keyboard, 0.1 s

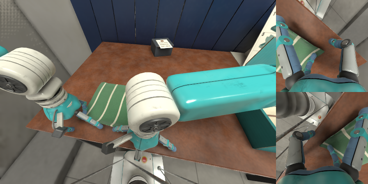R 14 332 63, -1 100 -4, 29 4 96, 50, tips 0 -32 123, 96 0 109, 0 32 123, -96 0 108. L -219 329 126, -2 100 -6, -29 -6 -96, 50, tips 0 32 123, 96 0 108, 0 -32 123, -97 0 108. Base. Head 0 52. Camera 352, 0 79 61, 100 0 0

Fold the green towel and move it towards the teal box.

R> d2 r8 w5 i1 l1 L> d1 r8 w1 i1 q1
